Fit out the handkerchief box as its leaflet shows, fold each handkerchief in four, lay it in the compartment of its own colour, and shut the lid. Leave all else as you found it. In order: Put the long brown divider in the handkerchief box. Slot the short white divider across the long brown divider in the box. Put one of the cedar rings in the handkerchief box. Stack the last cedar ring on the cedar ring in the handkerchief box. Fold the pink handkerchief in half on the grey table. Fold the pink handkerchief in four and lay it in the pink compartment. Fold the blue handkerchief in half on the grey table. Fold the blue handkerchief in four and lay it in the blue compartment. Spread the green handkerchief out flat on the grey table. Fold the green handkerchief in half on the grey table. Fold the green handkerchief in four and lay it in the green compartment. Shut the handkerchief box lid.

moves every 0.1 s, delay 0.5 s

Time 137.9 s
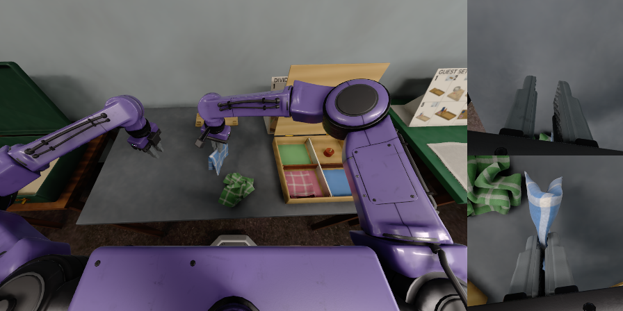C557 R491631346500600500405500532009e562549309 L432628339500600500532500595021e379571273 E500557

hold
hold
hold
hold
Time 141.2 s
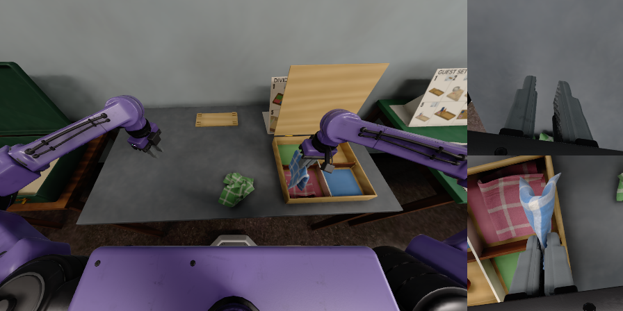C557 R575629324493600500400493498008e634557266 L432628339500600500532500595021e379571273 E500557

R512508500500500501500
hold
hold
hold
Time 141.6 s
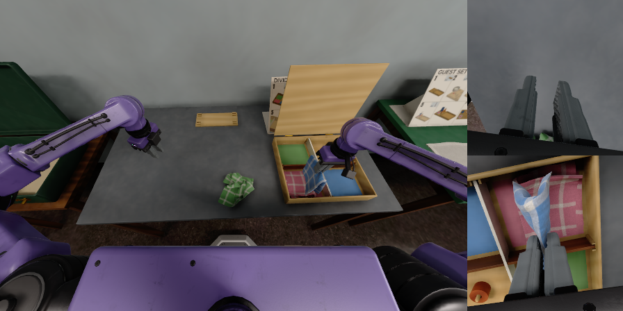C557 R590635322492600499400492496008e639566254 L432628339500600500532500595021e379571273 E500557

hold
hold
hold
hold
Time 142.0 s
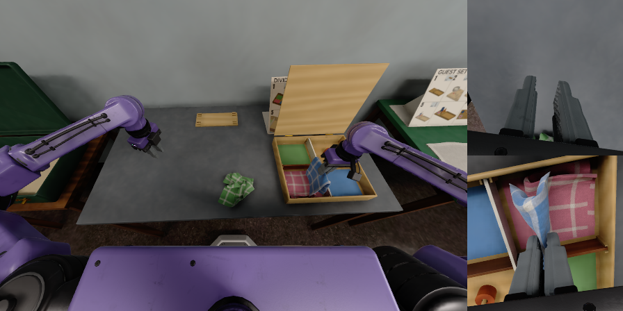C557 R595638322491600500400491496008e640569250 L432628339500600500532500595021e379571273 E500557

hold
hold
hold
hold
